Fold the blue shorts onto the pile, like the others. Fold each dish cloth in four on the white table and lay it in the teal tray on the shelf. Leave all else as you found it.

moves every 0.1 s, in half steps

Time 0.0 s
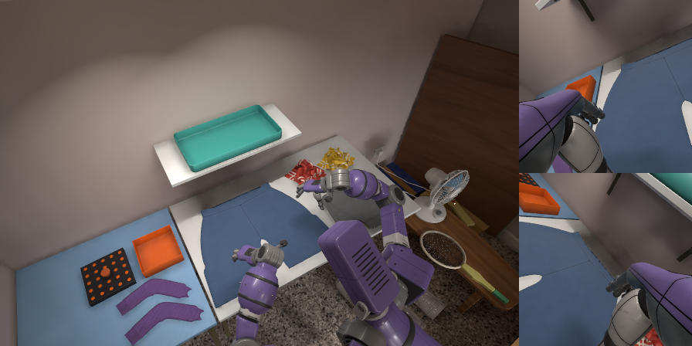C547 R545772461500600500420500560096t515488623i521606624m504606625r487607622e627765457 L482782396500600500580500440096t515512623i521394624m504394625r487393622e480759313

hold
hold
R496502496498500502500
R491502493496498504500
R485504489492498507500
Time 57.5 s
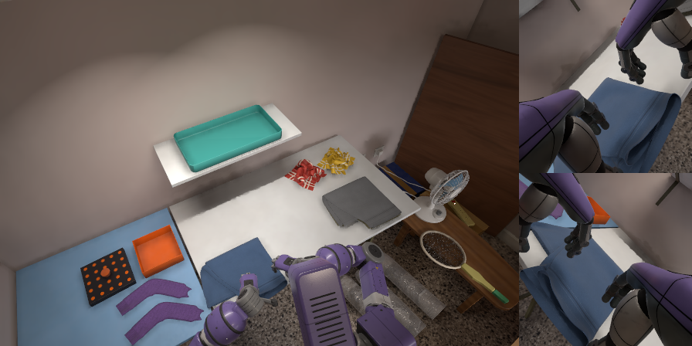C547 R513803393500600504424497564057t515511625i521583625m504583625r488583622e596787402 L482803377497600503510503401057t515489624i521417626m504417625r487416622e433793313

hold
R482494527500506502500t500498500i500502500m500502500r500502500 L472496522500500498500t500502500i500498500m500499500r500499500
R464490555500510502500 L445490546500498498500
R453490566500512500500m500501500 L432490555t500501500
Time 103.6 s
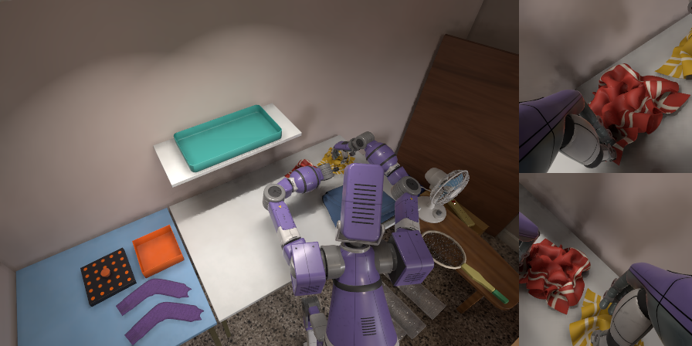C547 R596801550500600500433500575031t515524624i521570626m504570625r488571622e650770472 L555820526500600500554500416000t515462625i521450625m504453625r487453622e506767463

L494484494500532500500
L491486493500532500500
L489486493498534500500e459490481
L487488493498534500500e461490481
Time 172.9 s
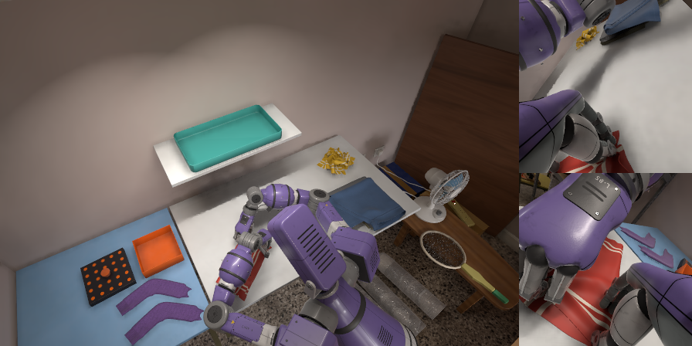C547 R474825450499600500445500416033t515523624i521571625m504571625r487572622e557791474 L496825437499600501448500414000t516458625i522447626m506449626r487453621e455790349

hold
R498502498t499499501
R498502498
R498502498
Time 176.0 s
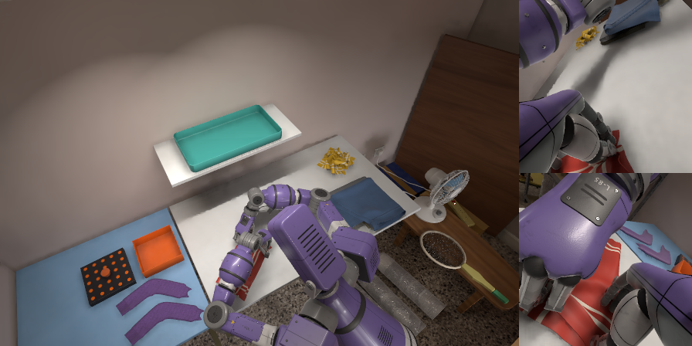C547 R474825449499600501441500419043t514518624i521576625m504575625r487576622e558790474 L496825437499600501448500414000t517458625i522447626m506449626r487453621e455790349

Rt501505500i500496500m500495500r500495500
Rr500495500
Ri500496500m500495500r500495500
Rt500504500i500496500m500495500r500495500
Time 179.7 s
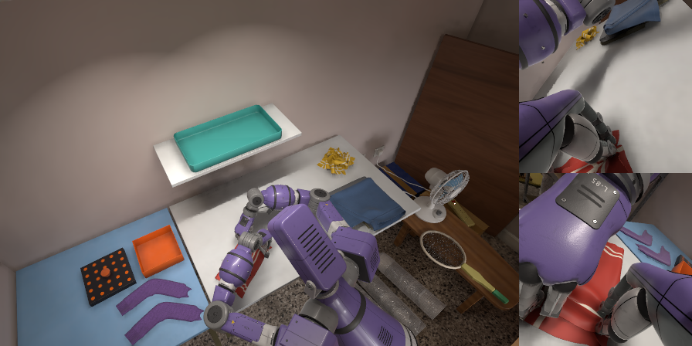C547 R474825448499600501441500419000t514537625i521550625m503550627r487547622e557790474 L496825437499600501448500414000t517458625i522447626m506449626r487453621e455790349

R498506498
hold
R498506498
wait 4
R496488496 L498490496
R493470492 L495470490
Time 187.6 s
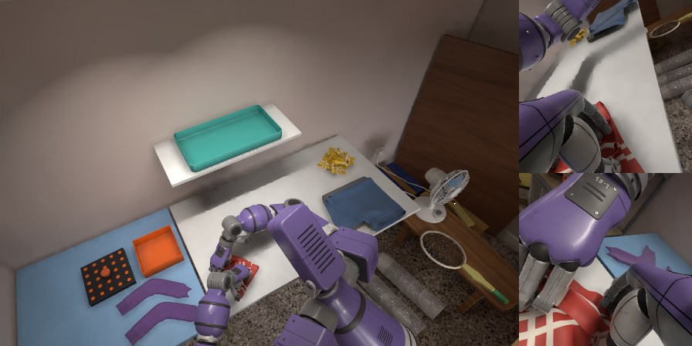C547 R450822409499600500441500419039t515520624i521574625m504573625r487570622e528789460 L471822394499600500444500417039t515480624i521426625m504427625r488430622e450790304

R495500490r500504500 L493500490r500496500
R495500490 L495500490
R495500492 L495500490
R495500492 L495500492
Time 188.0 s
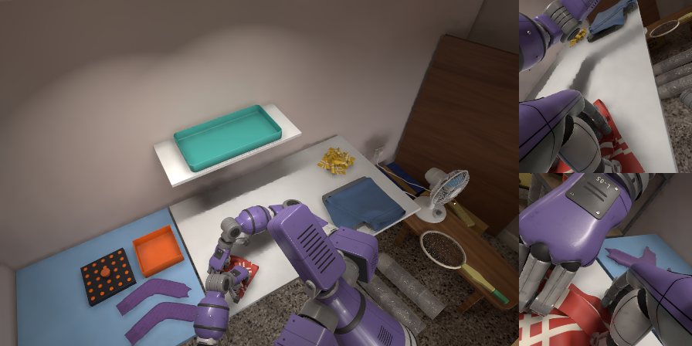C547 R449822407499600500441500419038t515521624i521573625m504573626r487573622e527789459 L470822392499600500444500417038t515480624i521427625m504427625r488426622e450790302

R495500490 L495500492
R495500490 L495500490
R495500492 L495500490
hold
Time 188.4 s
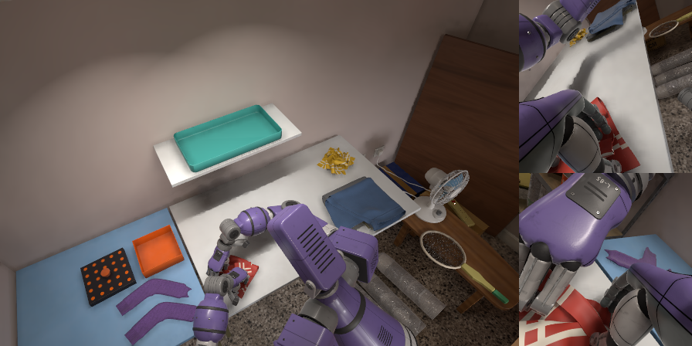C547 R448822406499600500441500419038t515521624i521573625m504573626r487573622e525789457 L469822390499600500444500417038t515480624i521427625m504427625r488426622e451789300

R500500498
hold
hold
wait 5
R498502496 L498502496
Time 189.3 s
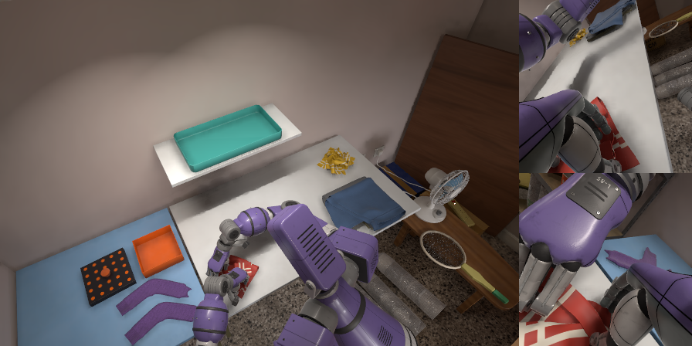C547 R448822405499600500441500419038t515521624i521573625m504573626r487573622e525789457 L469822390499600500444500417038t515480624i521427625m504427625r488426622e451789300

R495506492 L498506494
R493506488 L495506490
R493504488 L493504488
R493502486 L491502485
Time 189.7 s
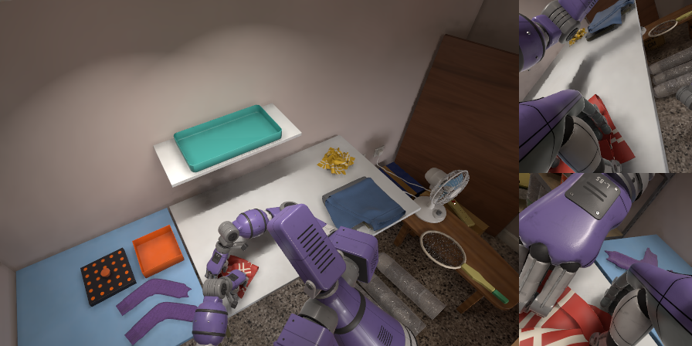C547 R447823403499600500441500419038t515521624i521573625m504573626r487573622e524789456 L468823388499600500444500417038t515480624i521427625m504427625r488426622e451790298

R491502485 L491500483
R491500483 L491500483
R491500483 L491500483e505492480
R491500483 L491500483e505492480
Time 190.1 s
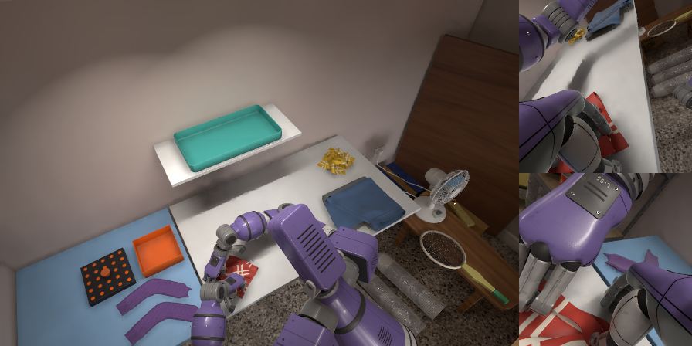C547 R445823400499600500441500419038t515521624i521573625m504573626r487573622e522789454 L466823384499600500444500417038t515480624i521427625m504427625r488426622e452789294

R491500483 L491500485e505492482
R491500483 L491500485
R491500485 L491500483
R491500485 L491500483
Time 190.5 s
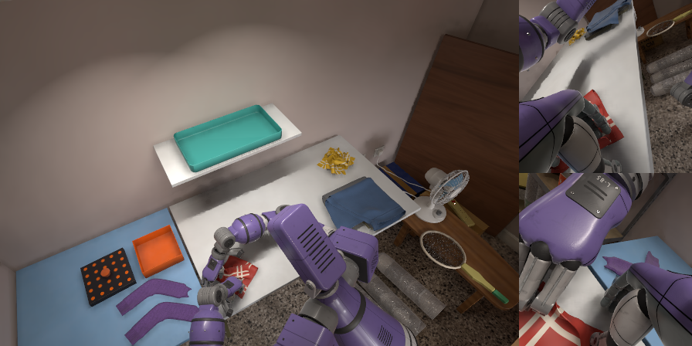C547 R443823396499600500441500419038t515521624i521573625m504573626r487573622e519789451 L464823380499600500444500417038t515480624i521427625m504427625r488426622e453788290

R491500483 L491500483
R491498483 L491500485
R491496485 L491496483
R493488484 L493490484
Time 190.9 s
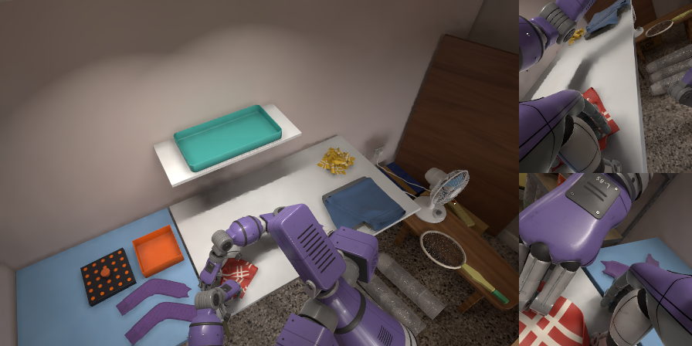C547 R441823393499600500441500419038t515521624i521573625m504573626r487573622e517789449 L462822377499600500444500417038t515480624i521427625m504427625r488426622e454787287

R495482486 L495480488
R498468494e492478499 L498468494
R500458502e496472504 L500458502
R507448516e503470512 L507450514
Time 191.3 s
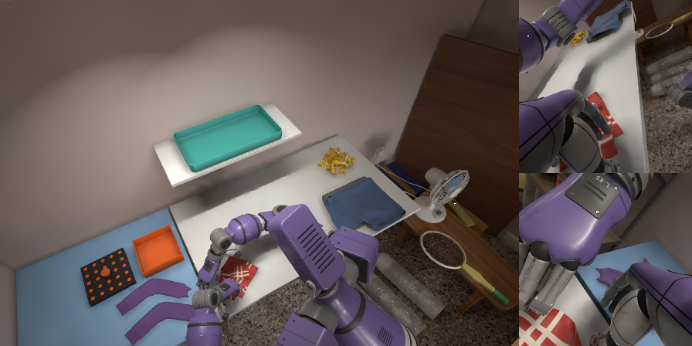C547 R441817392499600500441500419038t515521624i521573625m504573626r487573622e515785448 L462817376499600500444500417038t515480624i521427625m504427625r488426622e454785287

R514446525 L512446527
R521452537 L521450539
R523462542 L523462542
R516478529 L516478527
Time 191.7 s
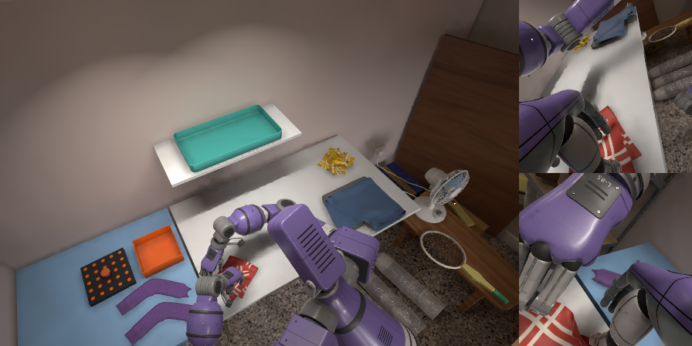C547 R445806400499600500441500419038t515521624i521573625m504573626r487573622e519780453 L466806384499600500444500417038t515480624i521427625m504427625r488426622e450782295

hold
L500500500
R498500500
hold
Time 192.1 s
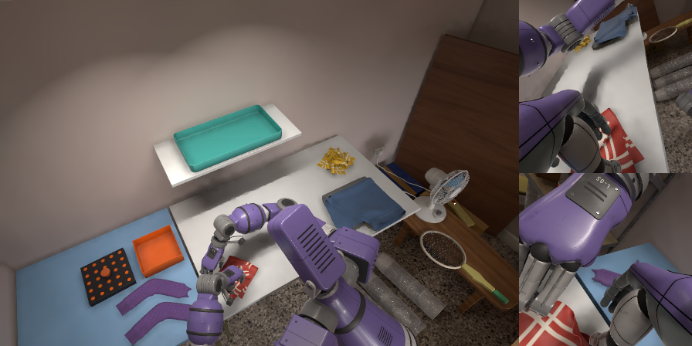C547 R445806400499600500441500419038t515521624i521573625m504573626r487573622e519780454 L466806384499600500444500417038t515480624i521427625m504427625r488426622e450782297

hold
R512502525 L510502529500498500500
R522506551 L522504559500494500500e486496553
R527508566 L532506576500492500500
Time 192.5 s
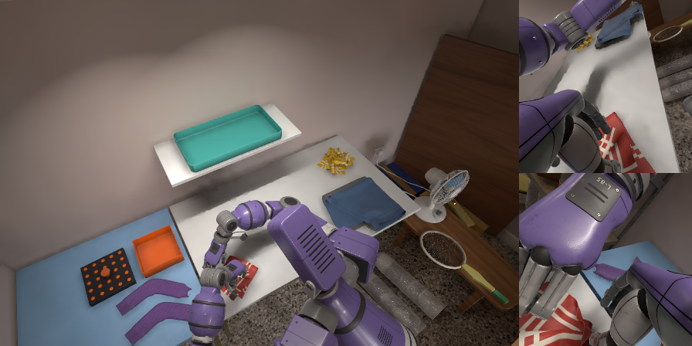C547 R448807407499600500441500419038t515521624i521573625m504573626r487573622e522781457 L469806392499600500446499416038t515480624i521427625m504427625r488426622e448782302

R529506562 L531506572500492500500
R529504562500500498500e540500531 L531506572500492500500
R527506564 L529504572502494500500
R527506562 L529504572502494500500
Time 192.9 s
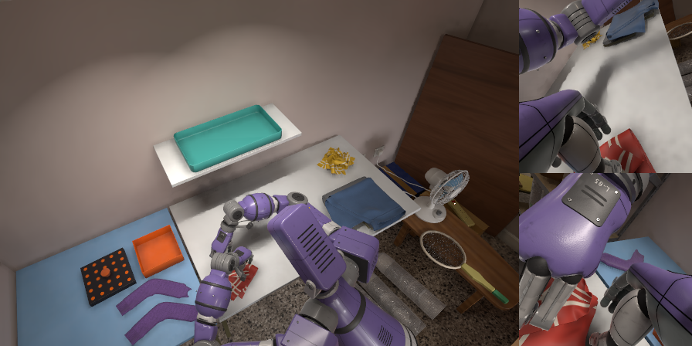C547 R454808420500600500441500419038t515521624i521573625m504573626r487573622e530782463 L475807407500600500451500413038t515480624i521427625m504427625r488426622e447782317

R524506560 L529506568502494500500
R515502537 L519504543500496500500
hold
hold
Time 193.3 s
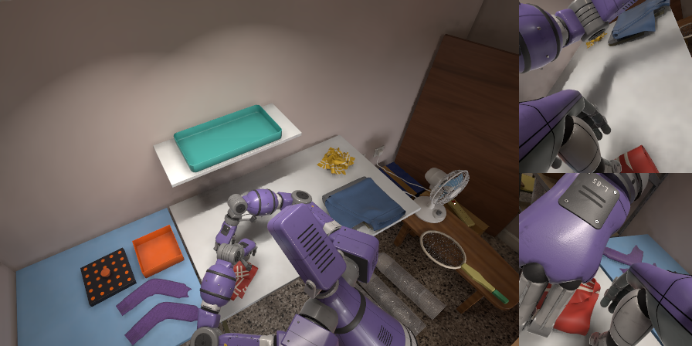C547 R456808426500600500441500419038t515521624i521573625m504573626r487573622e535783466 L479808415500600499453499412038t515480624i521427625m504427625r488426622e447782327

R500500498
L498500498500498498500
L492506495498492494500
R500500500 L485512489493484492500
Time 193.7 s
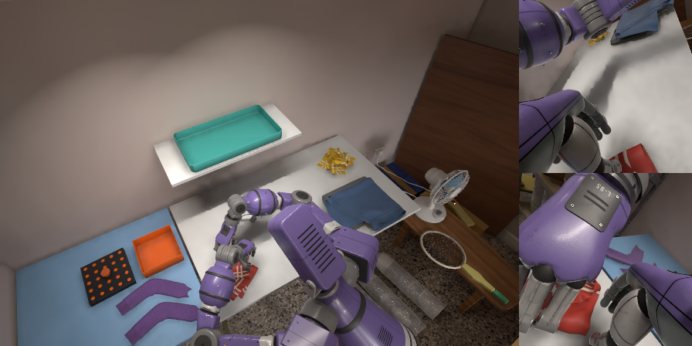C547 R456808426500600500441500419038t515521624i521573625m504573626r487573622e535783466 L478808414502600499455500411038t515480624i521427625m504427625r488426622e447782326

L483516487491480491500
L483518487491480489500
L483518489491482489500
L485518489491482489500
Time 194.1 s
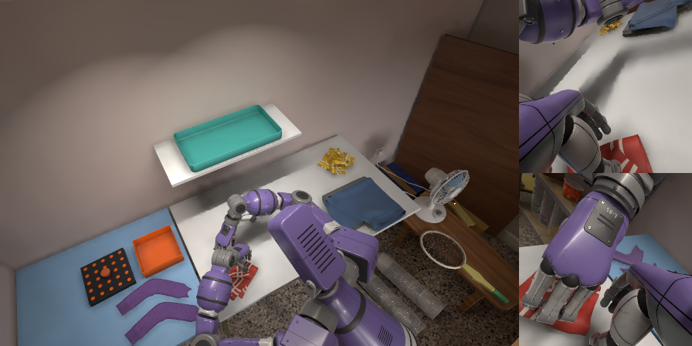C547 R456808426500600500441500419038t515521624i521573625m504573626r487573622e535783466 L474812411511599493469497405038t515480624i521427625m504427625r488426622e447784322

L489520491491480489500
L489522491493480488500
L491522493495486492500e499502486
L493524492496490494500
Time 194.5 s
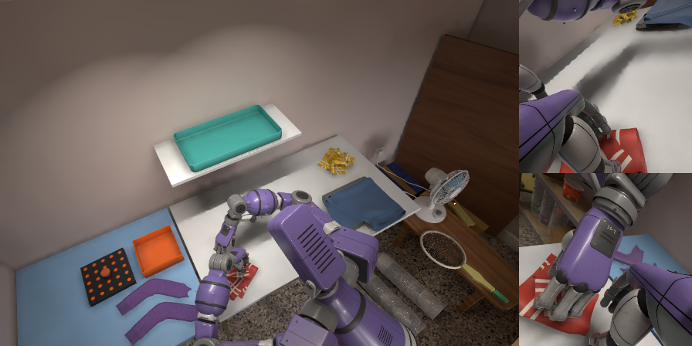C547 R456808426500600500441500419038t515521624i521573625m504573626r487573622e535783466 L473817409519598490480494402038t515480624i521427625m504427625r488426622e447786319

L498524494
L498526494
L497524492
L497518492
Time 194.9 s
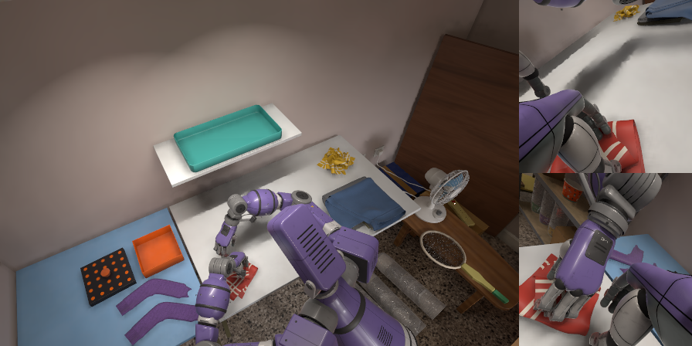C547 R456808426500600500441500419038t515521624i521573625m504573626r487573622e535783466 L472822408520597490482493402038t515480624i521427625m504427625r488426622e448788317

L499510486
L499504480
L496500476
L496500474
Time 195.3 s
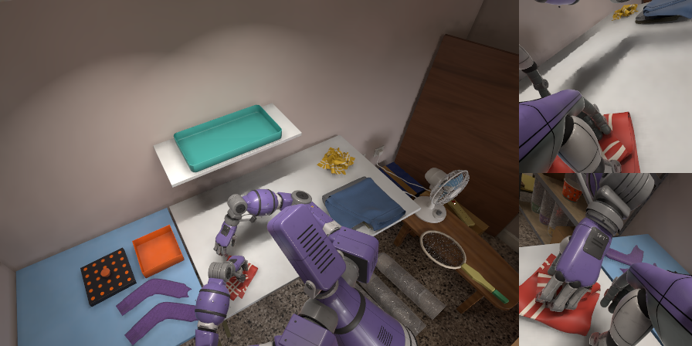C547 R456808426500600500441500419038t515521624i521573625m504573626r487573622e535783466 L472823403520598490482493402038t515480624i521427625m504427625r488426622e448788313

L496500474
L496500474
L496500474
L498500476
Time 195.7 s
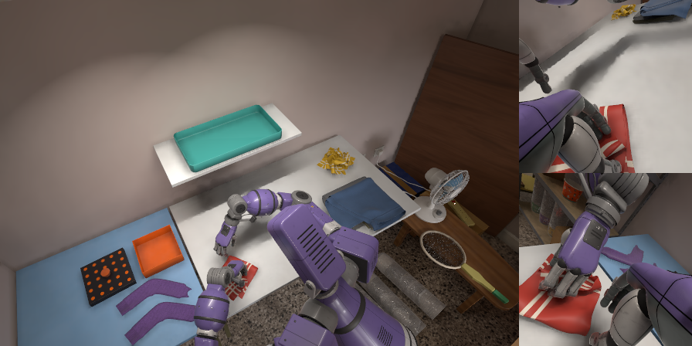C547 R456808426500600500441500419038t515521624i521573625m504573626r487573622e535783466 L471823399520598490482493402038t515480624i521427625m504427625r488426622e448788308

L498500476
L498500476
L496500474
L496500474
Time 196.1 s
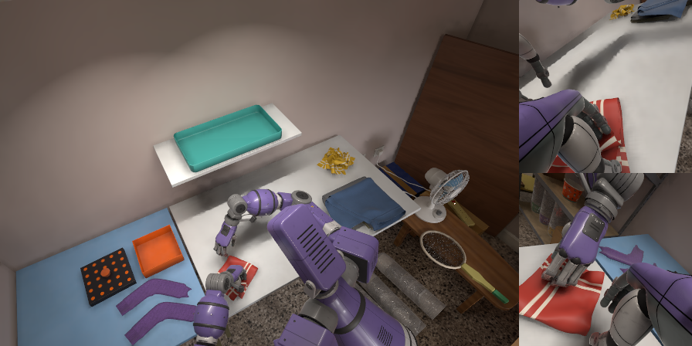C547 R456808426500600500441500419038t515521624i521573625m504573626r487573622e535783466 L470823393520598490482493402038t515480624i521427625m504427625r488426622e449788302

L498500476
L498500476
L498500476
L496500474
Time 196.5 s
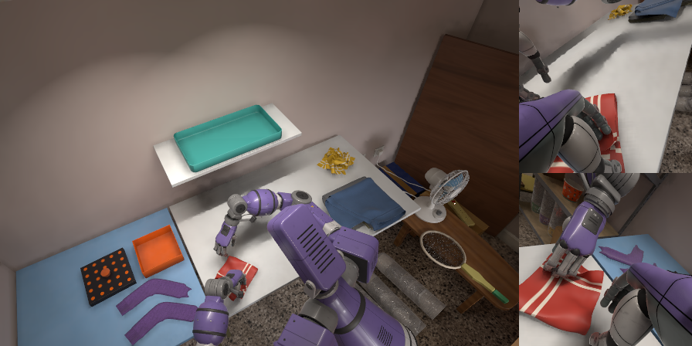C547 R456808426500600500441500419038t515521624i521573625m504573626r487573622e535783466 L470823388520598490482493402038t515480624i521427625m504427625r488426622e451788297

L496500474
L498500476
L499500486
hold
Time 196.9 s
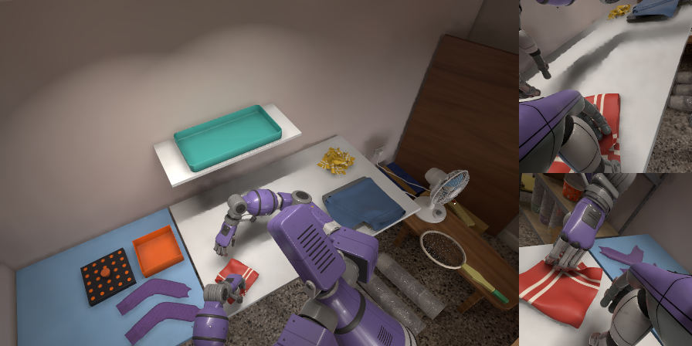C547 R456808426500600500441500419038t515521624i521573625m504573626r487573622e535783466 L470823384520598490482493402038t515480624i521427625m504427625r488426622e452787293

hold
hold
L495498488
L490496477
L490496471
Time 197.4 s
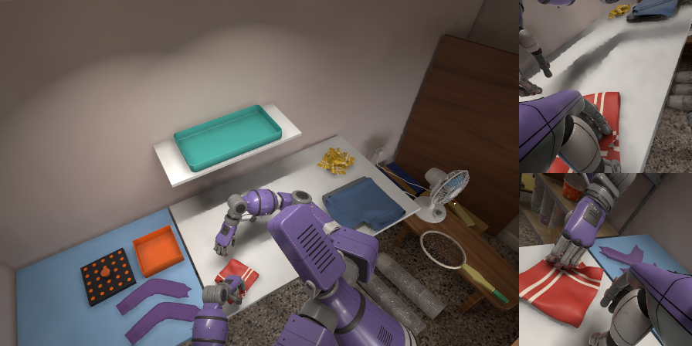C547 R456808426500600500441500419038t515521624i521573625m504573626r487573622e535783466 L469822381520598490482493402038t515480624i521427625m504427625r488426622e453787290

L490498473e510486471
L490500471
L490500471
L488502471
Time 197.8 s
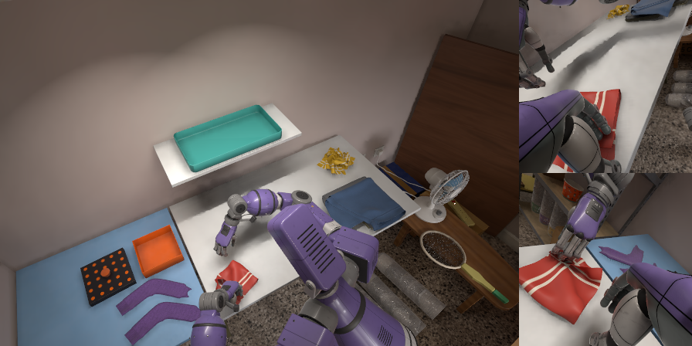C547 R456808426500600500441500419038t515521624i521573625m504573626r487573622e535783466 L467822376520598490482493402038t515480624i521427625m504427625r488426622e455784284

L488500473
L488492477
L491484481
L493476490
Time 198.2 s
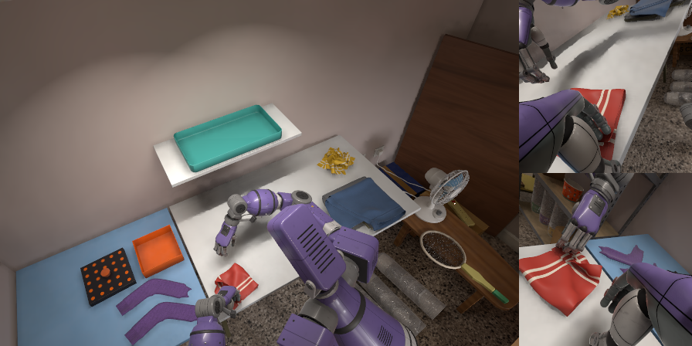C547 R456808426500600500441500419038t515521624i521573625m504573626r487573622e535783466 L464821370520598490482493402038t515480624i521427625m504427625r488426622e457783280

L496472498
L498470502500502502500
L498470504502504504500
L501472508504508506500
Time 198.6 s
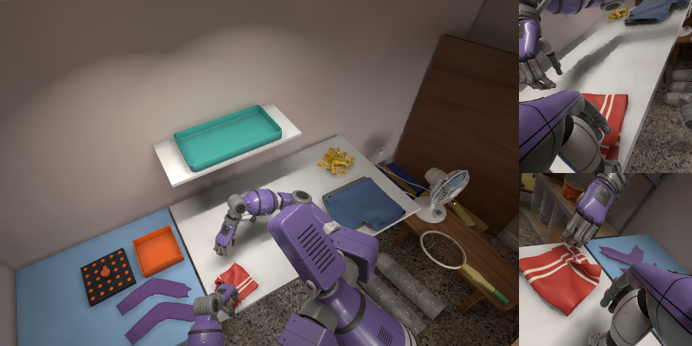C547 R456808426500600500441500419038t515521624i521573625m504573626r487573622e535783466 L463814370518598490480494402038t515480624i521427625m504427625r488426622e457781280

L503474512507510508500
L503476518507510508500
L506478522507510508500
L506480526507510510500
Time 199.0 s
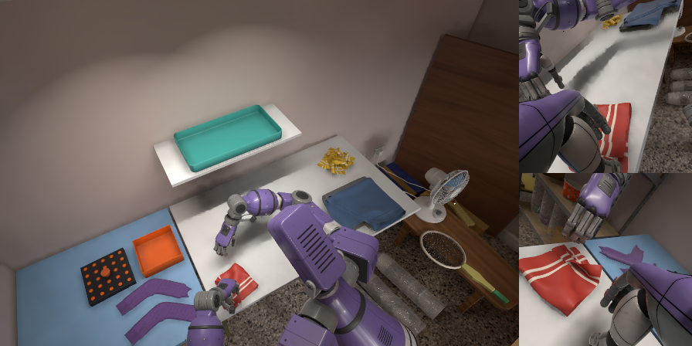C547 R456808426500600500441500419038t515521624i521573625m504573626r487573622e535783466 L464809374512599494474497404038t515480624i521427625m504427625r488426622e455781284

L506482524507510510500
L505488516
hold
L500500502500502500500
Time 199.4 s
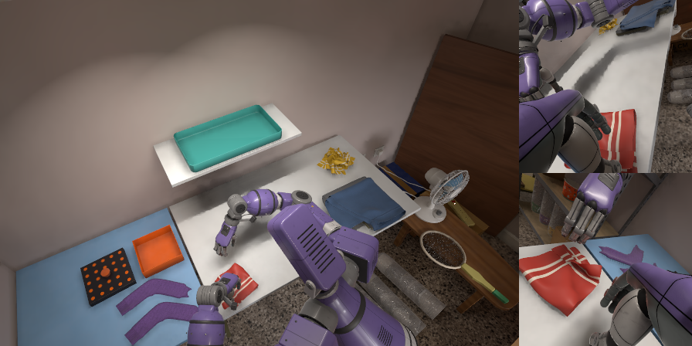C547 R456808426500600500441500419038t515521624i521573625m504573626r487573622e535783466 L465807377508600496469499405038t515480624i521427625m504427625r488426622e453780287

hold
L500500500500500500500
R502500496 L498500500500500500500
R504504476500502500500 L494506506498510498500
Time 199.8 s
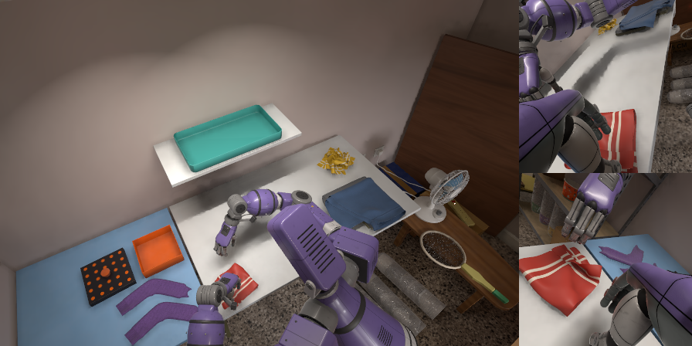C547 R456808426500600500441500419038t515521624i521573625m504573626r487573622e535783466 L465807378508600496469498405038t515480624i521427625m504427625r488426622e453780287

R507508455500504500500 L489514513498520496500
R508514449500506500500 L485520515496524496500
R507518451500506502500 L483522515496524496500e488508535
R505524456500506500500 L485524517496524496500e488508535
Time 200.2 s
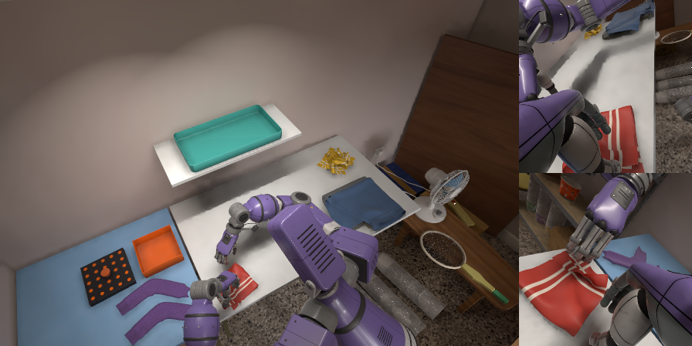C547 R458810418500600501439500421038t515521624i521573625m504573626r487573622e535785465 L462810380509599493456497410038t515480624i521427625m504427625r488426622e451783294

R503528460500504500500e496508496 L485528517498520496500
R501536462 L485534517498514494500
R500540468 L485538515496508496500
R499548480 L489542509496504498500
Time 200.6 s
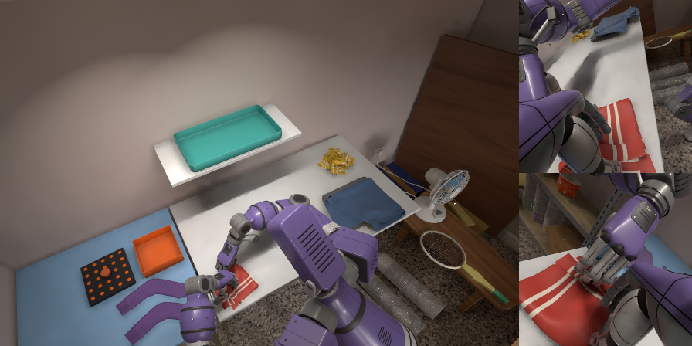C547 R458818409500600501437500423038t515521624i521573625m504573626r487573622e534788464 L459817383512599489444497417038t515480624i521427625m504427625r488426622e449786300

R499548492 L492542503
R501532492i501501501 L496524502500500500500
R504514494 Lr499498500
L498498504
